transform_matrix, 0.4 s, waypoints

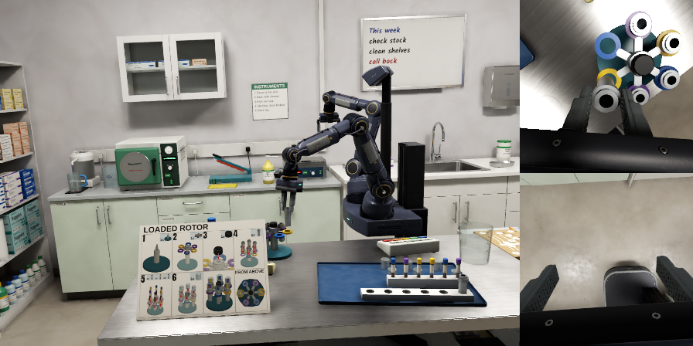R 170 -494 422, 1 -28 -96, -100 -4 0, 110. L 515 402 204, 12 12 -98, 69 -73 0, 31. Base. Camera 662 2105 690, -2 -98 -19, -100 3 -4
right matrix: 0.036 -0.999 0.006 0.170 -0.960 -0.036 -0.276 -0.494 0.276 0.004 -0.961 0.422; gripper: 0.110
left matrix: 0.715 0.688 0.123 0.515 0.678 -0.725 0.122 0.402 0.173 -0.004 -0.985 0.204; gripper: 0.031
base: 0.000 0.000 0.000

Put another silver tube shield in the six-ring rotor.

right matrix: 0.044 -0.999 0.008 0.170 -0.960 -0.044 -0.276 -0.494 0.276 0.005 -0.961 0.423
left matrix: 0.718 0.684 0.126 0.519 0.674 -0.729 0.119 0.396 0.173 0.000 -0.985 0.190; gripper: 0.026
